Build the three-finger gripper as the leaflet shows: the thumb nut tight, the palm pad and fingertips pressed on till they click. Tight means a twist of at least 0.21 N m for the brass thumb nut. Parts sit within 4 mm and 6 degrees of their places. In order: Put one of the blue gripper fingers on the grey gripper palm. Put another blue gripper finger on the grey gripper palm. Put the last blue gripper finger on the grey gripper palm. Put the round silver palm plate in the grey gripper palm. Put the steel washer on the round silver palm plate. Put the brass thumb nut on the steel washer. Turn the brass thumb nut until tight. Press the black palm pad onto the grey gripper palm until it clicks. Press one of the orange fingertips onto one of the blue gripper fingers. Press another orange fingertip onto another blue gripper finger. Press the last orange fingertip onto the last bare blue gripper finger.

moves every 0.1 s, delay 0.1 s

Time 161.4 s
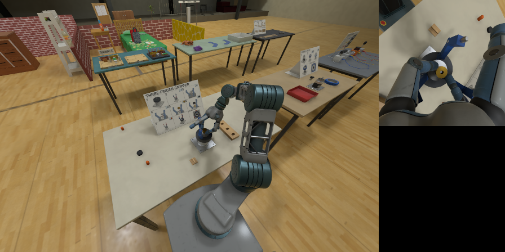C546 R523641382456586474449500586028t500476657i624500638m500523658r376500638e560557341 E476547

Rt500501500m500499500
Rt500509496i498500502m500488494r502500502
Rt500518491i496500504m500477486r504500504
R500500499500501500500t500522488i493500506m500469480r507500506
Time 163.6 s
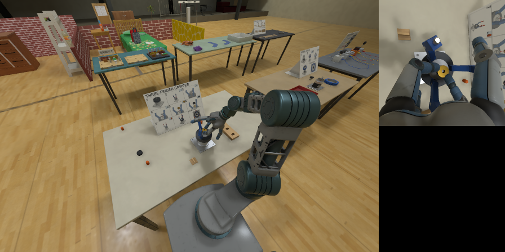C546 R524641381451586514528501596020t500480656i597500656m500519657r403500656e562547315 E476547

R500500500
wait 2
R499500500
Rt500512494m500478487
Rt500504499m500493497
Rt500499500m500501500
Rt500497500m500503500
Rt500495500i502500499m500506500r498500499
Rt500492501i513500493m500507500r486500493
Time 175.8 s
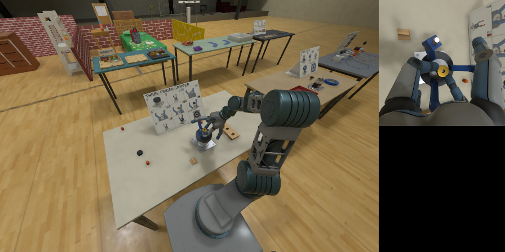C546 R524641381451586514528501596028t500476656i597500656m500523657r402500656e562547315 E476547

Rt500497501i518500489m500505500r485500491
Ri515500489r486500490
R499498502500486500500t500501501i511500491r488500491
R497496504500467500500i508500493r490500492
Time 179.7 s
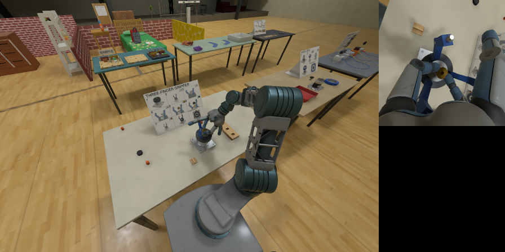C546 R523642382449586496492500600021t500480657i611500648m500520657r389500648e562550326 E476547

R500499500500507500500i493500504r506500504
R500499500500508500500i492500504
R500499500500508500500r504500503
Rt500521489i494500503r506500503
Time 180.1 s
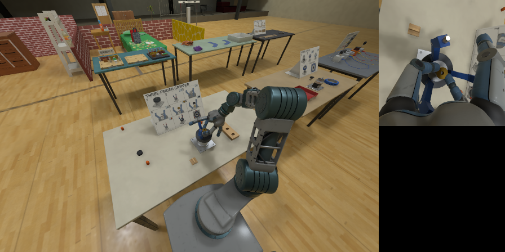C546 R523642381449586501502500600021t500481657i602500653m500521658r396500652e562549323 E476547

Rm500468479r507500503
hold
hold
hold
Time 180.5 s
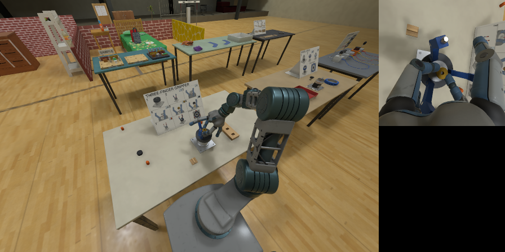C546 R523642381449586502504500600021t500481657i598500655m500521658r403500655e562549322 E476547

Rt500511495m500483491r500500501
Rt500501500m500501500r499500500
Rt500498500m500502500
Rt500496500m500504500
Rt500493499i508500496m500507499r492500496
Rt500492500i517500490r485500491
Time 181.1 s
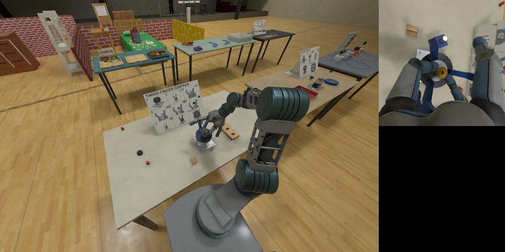C546 R523641382449586503505500600031t500476657i599500655m500525658r401500655e562549322 E476547

Rt500494500i518500489m500504500r485500491
Rt500498500i517500489r486500490
R500494499t500501500i512500491r489500492
R500483499500499500500r491500493
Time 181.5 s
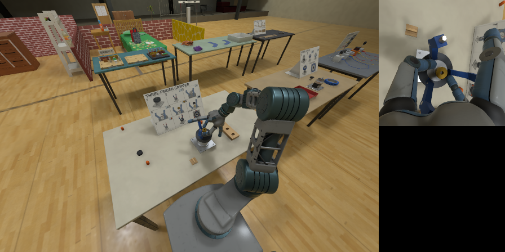C546 R523641381449586503505500600040t500470657i620500642m500529658r383500644e562549322 E476547

R500474499i504500496
R500471500r496500496
R499467500t500497501m500503500
R499460500r498500498
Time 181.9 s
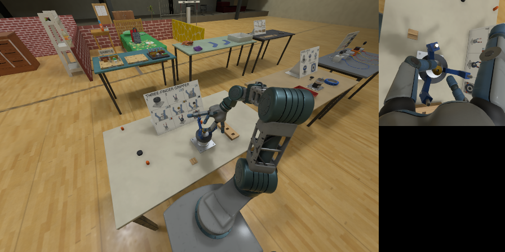C546 R523628381449586503504499600040t500471657i624500639m500530658r377500639e561547318 E476547

R499452500500499501500t500497500
R499446501r500500501
R497453500501500499500r499500500
R492468498504502495500
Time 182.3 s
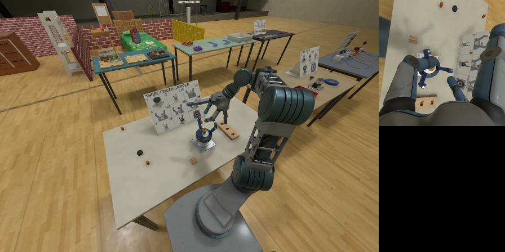C547 R523608381450586504504498600045t500468657i624500638m500532658r376500638e560546318 E476547

R478483494509503492500e488493466
R460495490513504490500e482493446
R449502487514505490500e480499443
R442508486513506492500
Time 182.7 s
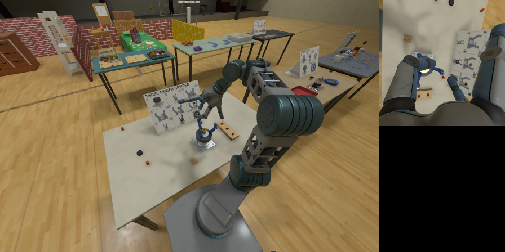C546 R508604379462590520509482598045t500468657i624500638m500532658r375500638e553544300 E476547

R440513486511505496500
R439515486508504500500
R438517486505503502500
R438519487502502504500
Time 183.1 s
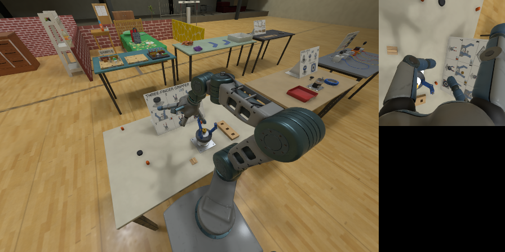C546 R483610373465588532515471595045t500468657i624500638m500532658r375500638e551548296 E476547

R438520487499501505500
R439522487497501504500
R439525487496501502500
R440527488494500500500
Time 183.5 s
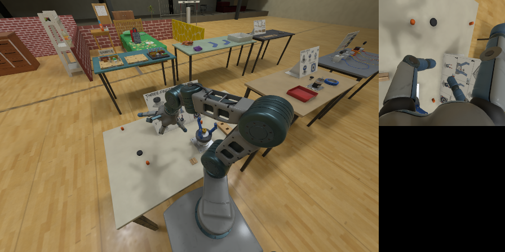C546 R457619368462587530518476595045t500468657i624500638m500532658r375500638e539546307 E476547

R441529489492500498500
R442532489491501495500
R444536489490501491500
R447541490489501487500
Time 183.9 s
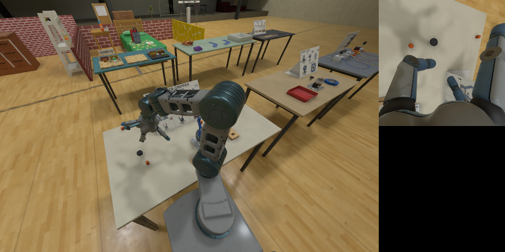C546 R433632363469593518518487598045t500468657i624500638m500532658r375500638e512544318 E476547

R453546492488502484500
R463551494489502482500
R475550496491501483500
R488540498494500488500
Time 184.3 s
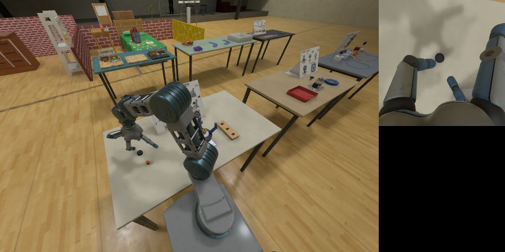C546 R418653360495600502518499598045t500468657i624500638m500532658r375500638e479554329 E476547

R496527499498500494500
R500512500
R500503500
R501500500500500501500
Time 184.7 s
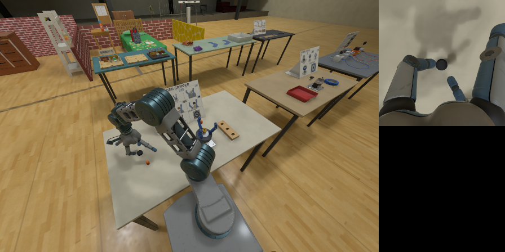C546 R417660359500600500518500598045t500468657i624500638m500532658r375500638e472557331 E476547

hold
hold
R501508501
R503517502500500499500
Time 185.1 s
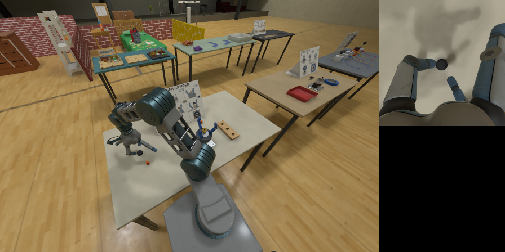C546 R417661360499600500518500598045t500468657i624500638m500532658r375500638e472558331 E476547

R503522502
R501521501
R500516500
R500510500
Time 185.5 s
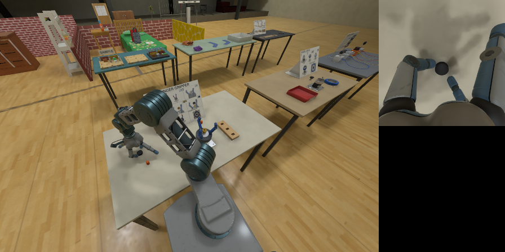C546 R418670360501600500518500598045t500468657i624500638m500532658r375500638e469561333 E476547

R500505500
R500503500
hold
hold
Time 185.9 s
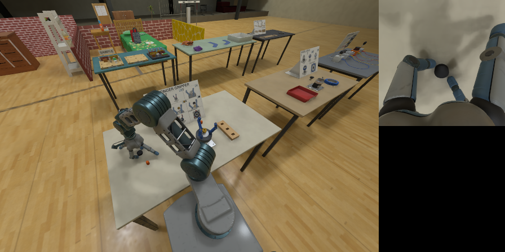C546 R418671360500600500518500598045t500468657i624500638m500532658r375500638e468561333 E476547

Rt500504500m500495500
hold
Rt500504500m500495500
Rt500505500m500495500
Rm500495500
R500500500t500505500m500495500
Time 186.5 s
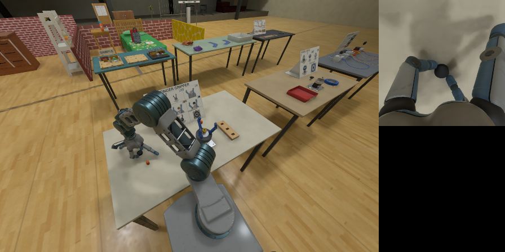C546 R418671360500600500518500598034t500473657i624500638m500527658r375500638e468561333 E476547

Rt500501499m500497498
R500500500t500504498i498500501m500492496r502500502
Rt500507496i495500505m500487494r506500505
R500497500i493500506r507500506
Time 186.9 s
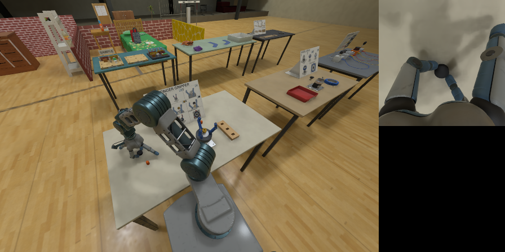C546 R418671360500600500518500598031t500475657i622500640m500525657r377500639e468561333 E476547

R500494500i493500505r507500506
R500487500i493500505r507500505
R500481500i493500505r507500505
R500477500i493500505r507500505e511495498
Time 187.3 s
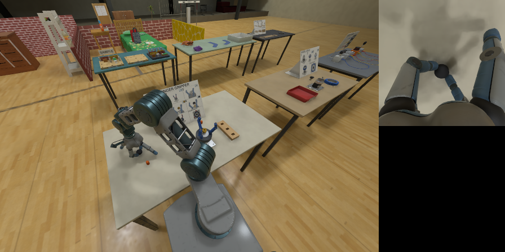C546 R418666360500600500518500598031t500475657i614500646m500525657r386500647e470559332 E476547

R500478500i493500505r507500505e511495498
R501486501i493500505r507500505e506496498
Ri493500504r507500504
hold
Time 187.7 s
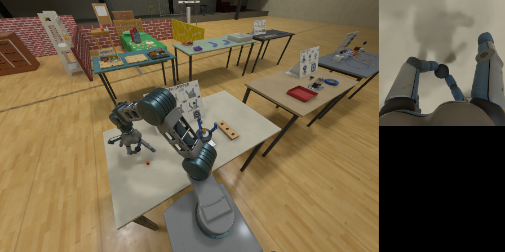C546 R418660360500600500518500598031t500475657i605500652m500525657r394500652e474558332 E476547

R500500500
Ri496500502r503500502
R503492500502502504500t500506498i496500502m500490496r504500502
R509478501505504511500t500505499i496500502m500491497
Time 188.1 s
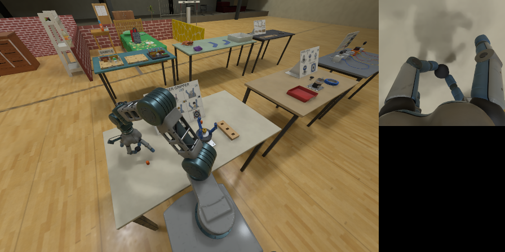C547 R419659360498600501519499598031t500475657i601500655m500525657r398500654e475557331 E476547

R522465503509507518500t500504499m500492497r501500500
R537460505512510522500i499500500m500493497r501500500
R549463508512512522500i502500499r499500499
R555468509509513519500t500504498i504500498r498500499
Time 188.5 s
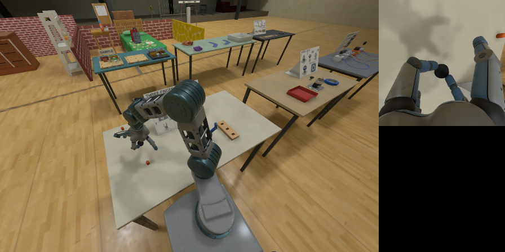C546 R431643363471594519534492594031t500474657i599500655m500525657r401500655e505545321 E476547

R558473511506513514500i504500498m500494498r496500498
R559476511503513509500i504500498r496500498
R560479512499513504500i503500498
R560482512495513500500t500503499i503500498r497500498
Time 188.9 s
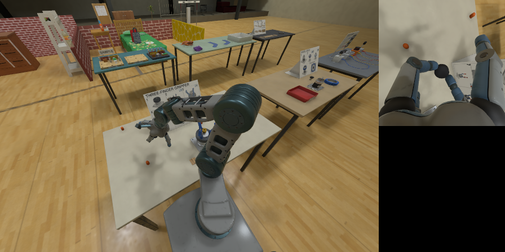C546 R456633368461587531553493585032t500475657i603500653m500525657r397500653e534545310 E476547

R560484513492513495500
R560485513489513490500i502500499r498500499e515500491
R559486514486513486500
R560487515483512484500
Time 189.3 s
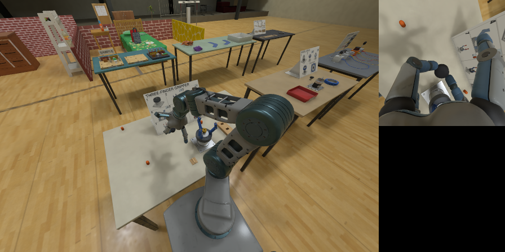C546 R482626373477594524567498574032t500474657i606500651m500525657r394500651e542546304 E476547

R561489516481510483500
R562491516481508484500
R561494515485506488500
R557497513492503494500
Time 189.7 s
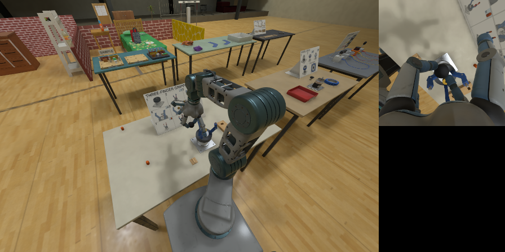C547 R508623378498600502575500566032t500474657i606500651m500525657r394500652e538544312 E476547

R546503509
R530511506
R514519503
R505522502
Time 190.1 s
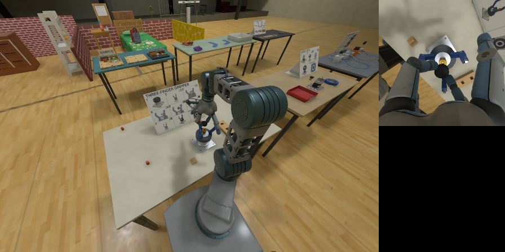C546 R522627381499600500576501565032t500474657i606500651m500525657r394500652e541544314 E476547

R502522500
R500520500
R499515500
hold
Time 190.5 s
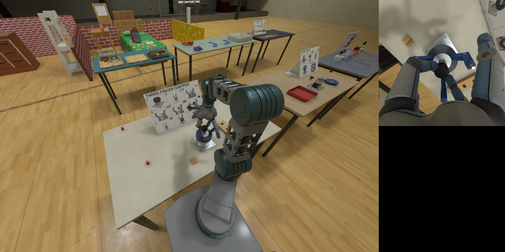C546 R522635381500600500576501565032t500474657i606500651m500525657r394500652e540544316 E476547

R500501500
hold
R500500500
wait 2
R500501500t500506498m500490496
R501503501t500507497i496500502m500488495r504500502
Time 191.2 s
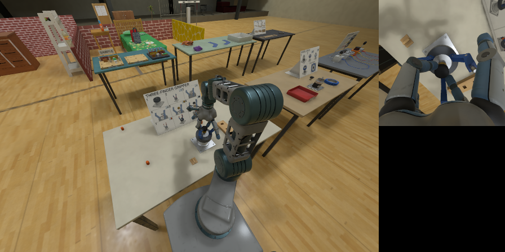C546 R522635381500600500576500565032t500474657i606500651m500525657r394500652e540544317 E476547

R501505501500499499500i494500503r505500503
R500507500i494500503m500488495r506500503
R499507499500500500500i495500503r505500503
R500507500r504500502
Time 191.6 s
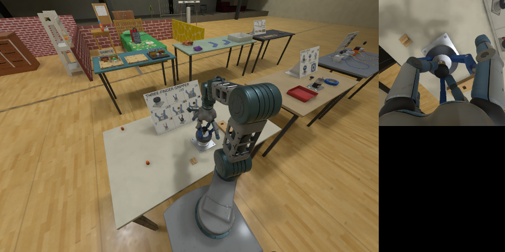C546 R522638382500600500575500566031t500475657i601500654m500525657r399500654e540544318 E476547

R501505500
R500504500
hold
hold
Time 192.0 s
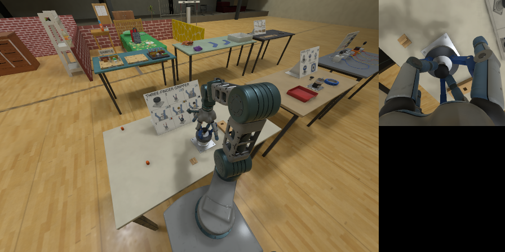C546 R522639382500600500576500565030t500475656i598500656m500524657r402500656e539544318 E476547

R500501500
R500499500
R500499500
R500499500
hold
R500499500
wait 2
Rt500504499m500494498
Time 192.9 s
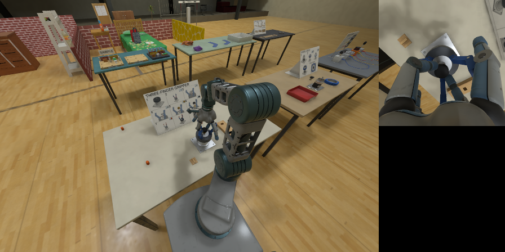C546 R522639382500600500576500565031t500475657i598500656m500524657r402500656e539544318 E476547

Rt500501500m500500499
Rt500498500m500502500
Rt500497500m500503500
hold
hold
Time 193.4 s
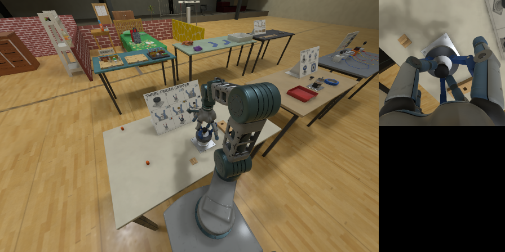C546 R522639382500600500576500565037t500471657i598500656m500528657r402500656e540544318 E476547

Rt500499500i513500493m500502500r487500493
Rt500499500i515500491m500502500r485500491
R500494500t500499500i515500491m500502500r485500491
R500482500i511500492r487500490e505499494
R500473500i510500492r488500490
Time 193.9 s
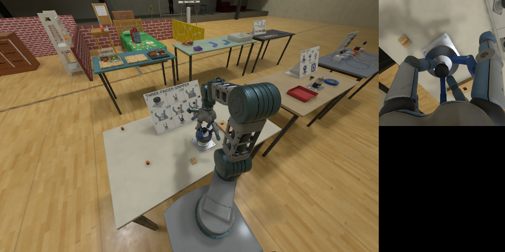C546 R522637382500600500576500565040t500470657i613500647m500530657r387500647e540544317 E476547

R500471499t500499500i507500494r491500492
R499471500i506500495r494500495
R500471500i504500496
R501475500
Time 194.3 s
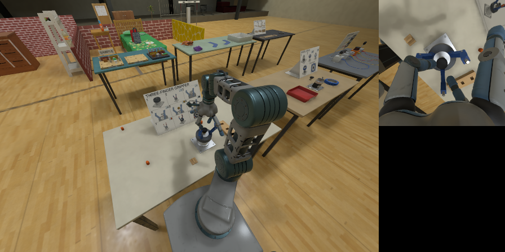C546 R522625382500600500576500565042t500469657i622500640m500530657r377500638e541544313 E476547

R500483500
R499491500
hold
hold
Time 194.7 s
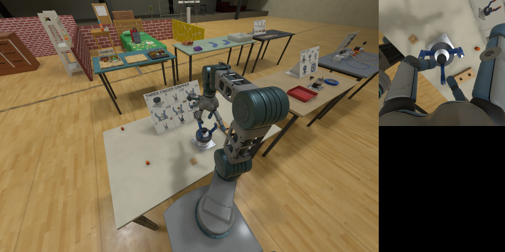C546 R522618382500600500576500565042t500469657i624500638m500530657r376500638e541544312 E476547

hold
hold
hold
R501500500
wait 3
Rt500497502i499500501m500504502r501500502
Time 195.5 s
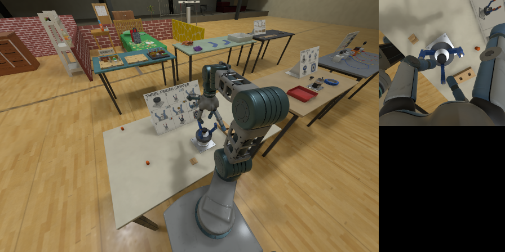C546 R523618382500600500576500565042t500469657i624500638m500530657r376500638e541544312 E476547

Rt500482505i492500506m500519505r508500507
Rt500463505i481500513m500538505r519500514
Rt500450500i474500516m500554499r526500516
Rt500455495i477500513r524500513
Rt500473495m500530495
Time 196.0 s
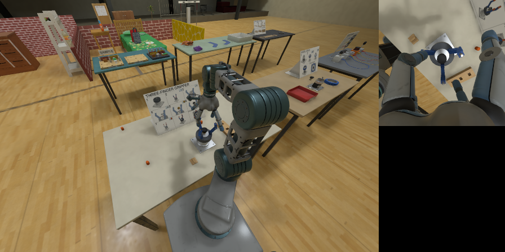C546 R523618382500600500576500565128t500425662i604500652m500573662r396500652e541544313 E476547

Rm500514496
Rt500497499
Rr501500501
R500497501502500500500t500512500i487500501m500489500r513500501
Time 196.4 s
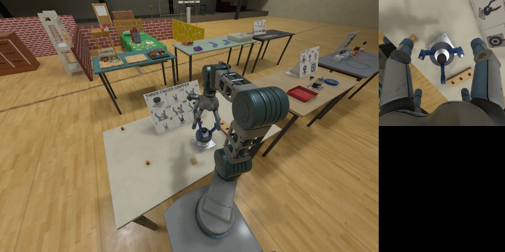C546 R523618382500600500576500565160t500407658i594500657m500593658r406500657e541544313 E476547

R500490503505500501500i487500500m500488500
R500484507508500502500t500511500i489500500m500489500r511500500
R500484514510500503500t500510499i490500499m500490499r510500499
R501489523512500503500t500510499i489500499m500489499r510500499
